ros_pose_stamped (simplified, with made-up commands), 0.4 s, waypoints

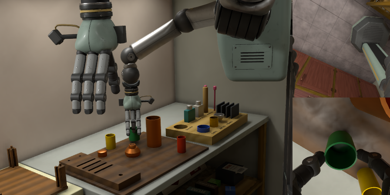R 532 -390 80, -1 2 -100, -27 96 3, 43, tips 0 -32 145, 23 88 141, 0 29 147, -23 88 141. L 334 449 432, 0 0 -100, 0 -100 0, 126, tips 0 76 145, 23 -74 147, 0 -74 147, -23 -74 147. Base. Camera 70 1122 599, 25 -94 -24, -97 -24 -5
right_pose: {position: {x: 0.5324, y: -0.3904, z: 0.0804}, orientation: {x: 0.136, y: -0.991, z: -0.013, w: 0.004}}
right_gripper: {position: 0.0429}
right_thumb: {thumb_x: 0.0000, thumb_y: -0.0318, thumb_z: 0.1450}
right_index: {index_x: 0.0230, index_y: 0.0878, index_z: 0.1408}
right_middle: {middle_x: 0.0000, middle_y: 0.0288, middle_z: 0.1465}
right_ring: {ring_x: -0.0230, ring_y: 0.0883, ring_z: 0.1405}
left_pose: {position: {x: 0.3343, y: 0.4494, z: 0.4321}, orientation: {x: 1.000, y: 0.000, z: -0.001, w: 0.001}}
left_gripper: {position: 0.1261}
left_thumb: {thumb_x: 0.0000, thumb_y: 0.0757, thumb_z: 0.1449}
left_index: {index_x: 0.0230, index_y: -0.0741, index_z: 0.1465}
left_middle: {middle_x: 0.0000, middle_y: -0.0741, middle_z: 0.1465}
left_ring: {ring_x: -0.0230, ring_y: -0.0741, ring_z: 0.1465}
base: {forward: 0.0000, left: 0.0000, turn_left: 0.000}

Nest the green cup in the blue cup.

right_pose: {position: {x: 0.5318, y: -0.4169, z: 0.1619}, orientation: {x: 0.140, y: -0.990, z: -0.013, w: 0.003}}
right_gripper: {position: 0.0282}
right_thumb: {thumb_x: 0.0000, thumb_y: -0.0206, thumb_z: 0.1428}
right_index: {index_x: 0.0230, index_y: 0.0884, index_z: 0.1403}
right_middle: {middle_x: 0.0000, middle_y: 0.0116, middle_z: 0.1423}
right_ring: {ring_x: -0.0230, ring_y: 0.0904, ring_z: 0.1395}
left_pose: {position: {x: 0.3334, y: 0.4488, z: 0.4326}, orientation: {x: 1.000, y: 0.000, z: -0.001, w: 0.001}}
base: {forward: 0.0000, left: -0.0004, turn_left: 0.000}
